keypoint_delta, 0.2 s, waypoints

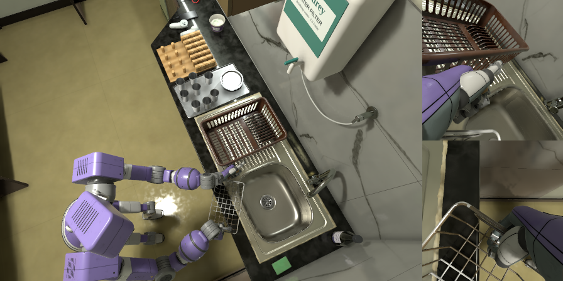R 28 1429 59, 24 76 60, -4 63 -77, 0, tips 16 48 119, 21 63 125, 6 54 126, -13 59 121. L 146 1358 299, 87 40 -30, -19 -30 -93, 0, tips 68 -94 79, 22 -39 60, 5 -38 52, -12 -36 49. Base. Camera 2293, -2 94 35, 100 2 0

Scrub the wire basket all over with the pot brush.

R499500501502499500502499500t500508497i499484494m500488494r501497499 L500510499500501501500501501t497498500i500496497m500496501r499498498 B500500500
